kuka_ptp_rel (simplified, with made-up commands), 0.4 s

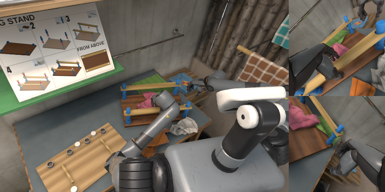R joints 68 71 -89 92 81 -27 16, 666 -288 876, 0 0 -100, 90 43 0, 46, tips 17 16 123, 26 78 124, 6 78 124, -15 78 121. L joints 29 15 -45 109 4 -91 51, 540 -12 911, 0 -1 -100, -99 10 0, 50, tips 17 -14 124, 27 -80 125, 6 -80 125, -16 -80 121. Torso joints 657. Base. Camera -116 283 1730, 67 -20 -71, -23 -97 7

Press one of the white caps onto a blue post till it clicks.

R: PTP_REL {A1 0.03, A2 0.03, A3 -0.01, A4 0.08, A5 -0.12, A6 -0.03, A7 0.13}
R: GRIP(45.8)
L: PTP_REL {A1 2.40, A2 -0.20, A3 3.96, A4 4.87, A5 2.60, A6 -6.97, A7 -2.40}
L: GRIP(49.8)
